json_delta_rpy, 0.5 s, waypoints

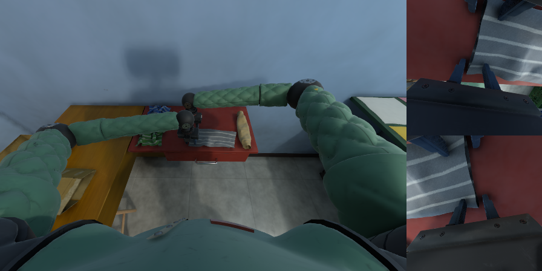R 704 63 774, -9 -4 -100, 12 99 -5, 38. L 602 74 774, 8 -6 -100, -12 -99 5, 40. Base. Head 0 52. Camera 137 2 1435, 62 0 -79, 0 -100 0

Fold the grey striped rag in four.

{"right": {"position": {"x": -0.7, "y": -10.5, "z": -2.8}, "rotation": {"roll": 2.8, "pitch": 0.2, "yaw": 0.2}, "grip": 0.17}, "left": {"position": {"x": -1.1, "y": -9.7, "z": -2.3}, "rotation": {"roll": 2.9, "pitch": -0.3, "yaw": 0.0}, "grip": 0.17}, "head": {"pan": 0.1, "tilt": -0.1}}
